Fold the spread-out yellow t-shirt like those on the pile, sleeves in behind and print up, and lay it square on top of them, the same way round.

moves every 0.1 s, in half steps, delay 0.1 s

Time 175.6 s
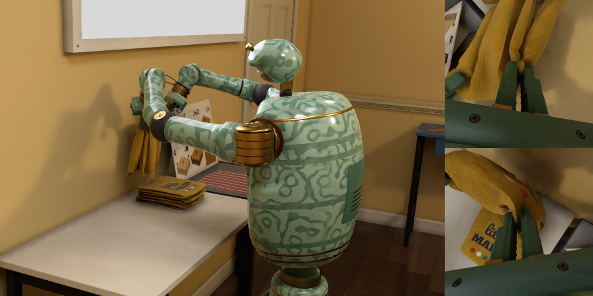C514 R445605767449584480468503595008e544574777 L434603742480584551408502461007e462583648

R490514502506500516500 L492514503507500514500
R495514502506500516500 L495516502506500516500
R497516501506500516500 L495518502506500516500
R497518501506500516500 L497518501507500514500
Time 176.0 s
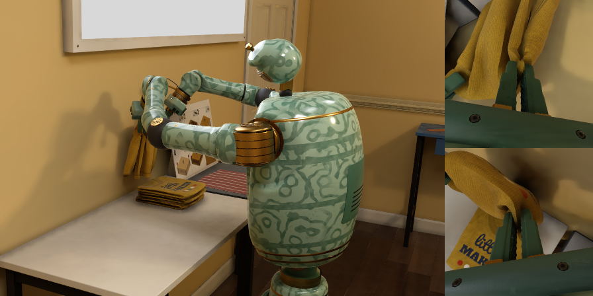C514 R443608768440578484467495594008e547579779 L432607743471578555408494461007e460587645

R505518498504500510500 L506520496504500510500
R514518493501500507500 L516520494503500508500
R524516488502500505500 L524516488
R532512485 L532512485
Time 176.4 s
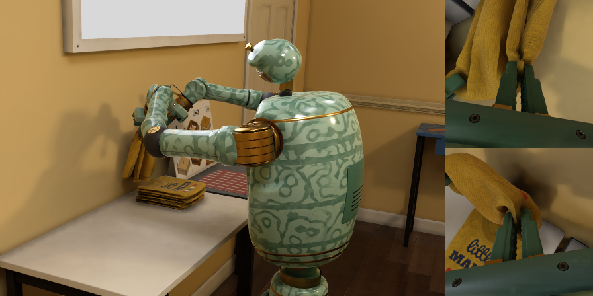C514 R444613768434573486468489594008e552583781 L433611742465573558409488461007e459593641

R534510486 L534510486e492510484
R532512485500500500500 L532512485501500503500
R532514485 L532514485
R532514485501500503500 L532514485
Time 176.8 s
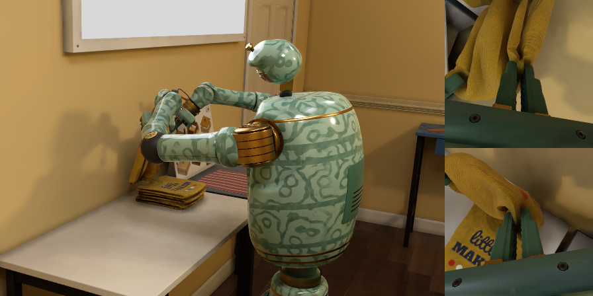C514 R451616765433573487468488594008e558585783 L440614739464572559409487460007e457596638

R532514485 L534514486
R534516486 L534516486
R532518485 L532518485501500503500
R530520484501500503500 L530520484
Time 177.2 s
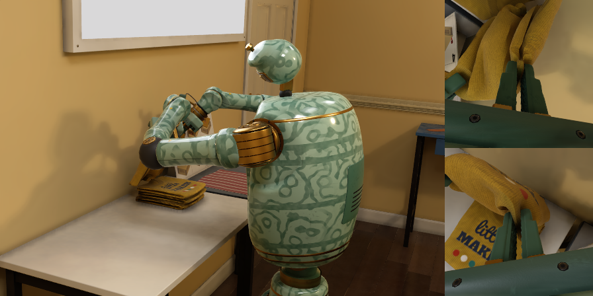C514 R458619762432572487469487594008e565586784 L447618736464572559409487460007e456600635

R530520486503498503500 L530522486499502502500
R531522489504498502500 L529522488498504504500
R528522490506496500500 L527522487498504506500
R526522489508496501500 L525524487495504507500
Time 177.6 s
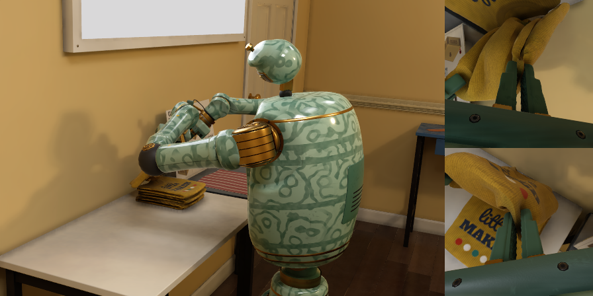C514 R465624759431571488468484594008e572588785 L453622733463571559409484462007e456604633

R524524488507496503500 L523524486495504507500
R525524491508494501500 L525524487494506508500
R523522492511492500500 L522522489494508510500
R520518493514492502500 L517520490491508511500
